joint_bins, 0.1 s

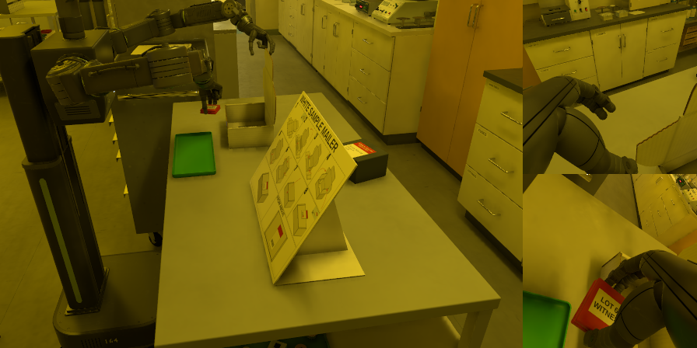R joints 105 33 -107 118 83 -42 24, 429 21 117, 0 -1 -100, 39 92 -1, 49, tips 12 7 105, 20 69 105, 5 69 105, -9 35 47, -18 35 43. L joints 100 53 -89 76 110 -53 28, 645 234 242, -3 -57 -82, -100 6 0, 55, tips 12 -5 105, 20 -73 105, 5 -73 105, -8 -34 55, -18 -33 50. Torso joints 694. Base. Camera 404 -1365 621, 12 86 -49, 99 -15 -2

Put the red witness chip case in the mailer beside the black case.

128 122 128 124 118 121 149 110 128 128 128 128 128 128 128 128 128 128 128 128 128 128 128 128 128 128 128 128 128 128 176 128 128 128 128 128 128 128 128 128 128 128 128 128 128 128 128 128 128 128
